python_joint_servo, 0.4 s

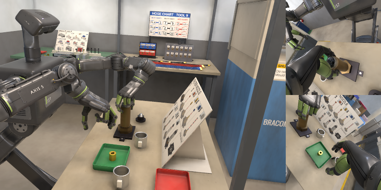R joints 114 76 -88 134 89 -74 39, 375 -231 177, 0 0 -100, 92 38 0, 69, tips 15 5 124, 24 88 125, 7 89 125, -10 40 66, -21 39 60. L joints 95 24 -84 81 129 -90 -76, 431 37 133, 0 1 -100, 70 71 1, 43, tips 14 -17 124, 23 -75 125, 6 -75 125, -10 -40 65, -22 -39 59. Torso joints 350. Base. Camera 581 -942 572, -7 94 -35, 99 10 6
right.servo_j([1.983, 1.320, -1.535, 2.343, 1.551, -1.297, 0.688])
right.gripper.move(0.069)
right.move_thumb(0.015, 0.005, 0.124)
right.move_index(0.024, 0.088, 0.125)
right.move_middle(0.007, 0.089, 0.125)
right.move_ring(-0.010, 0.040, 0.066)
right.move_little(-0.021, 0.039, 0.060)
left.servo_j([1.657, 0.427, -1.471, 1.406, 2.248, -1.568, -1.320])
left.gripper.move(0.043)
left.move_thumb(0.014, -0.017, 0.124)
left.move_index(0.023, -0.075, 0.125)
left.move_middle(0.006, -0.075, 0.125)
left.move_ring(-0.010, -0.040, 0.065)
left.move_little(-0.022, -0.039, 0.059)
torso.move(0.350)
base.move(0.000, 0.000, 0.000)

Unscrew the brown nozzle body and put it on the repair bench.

right.servo_j([1.984, 1.323, -1.534, 2.344, 1.552, -1.298, 0.687])
right.move_index(0.024, 0.089, 0.125)
right.move_little(-0.021, 0.040, 0.059)
left.servo_j([1.813, 0.676, -1.649, 1.825, 2.003, -0.990, -0.400])
left.gripper.move(0.024)
left.move_thumb(0.019, -0.047, 0.116)
left.move_index(0.022, -0.059, 0.122)
left.move_middle(0.006, -0.060, 0.120)
left.move_ring(-0.010, -0.040, 0.061)
left.move_little(-0.020, -0.040, 0.056)
